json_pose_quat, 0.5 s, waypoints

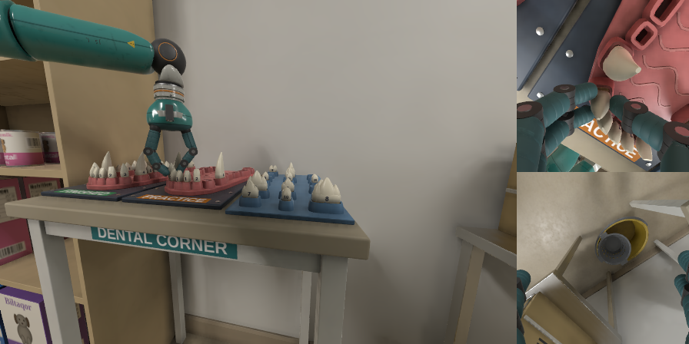R 433 -72 196, 0 0 -100, 0 100 0, 126, tips 0 -75 146, 12 74 147, -12 74 147. L 292 484 39, -3 -1 -100, 94 -35 -2, 10, tips 0 14 145, 12 -13 146, -12 -14 146. Base. Head 46 8. Camera 159 66 88, 69 71 -14, 72 -70 0
{"right": {"position": [0.433, -0.072, 0.196], "rotation": [0.000, 0.000, 1.000, 0.000], "gripper": 0.126, "thumb": [0.000, -0.075, 0.146], "index": [0.012, 0.074, 0.147], "middle": [-0.012, 0.074, 0.147]}, "left": {"position": [0.292, 0.484, 0.039], "rotation": [0.003, -0.821, -0.571, 0.014], "gripper": 0.010, "thumb": [0.000, 0.014, 0.145], "index": [0.012, -0.013, 0.146], "middle": [-0.012, -0.014, 0.146]}, "base": [0.000, 0.000, 0.000], "head": [0.800, 0.145]}

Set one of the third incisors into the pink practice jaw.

{"left": {"position": [0.292, 0.484, 0.034], "rotation": [0.002, -0.821, -0.571, 0.013], "gripper": 0.007, "thumb": [0.000, 0.012, 0.145], "index": [0.012, -0.012, 0.146], "middle": [-0.012, -0.013, 0.146]}}
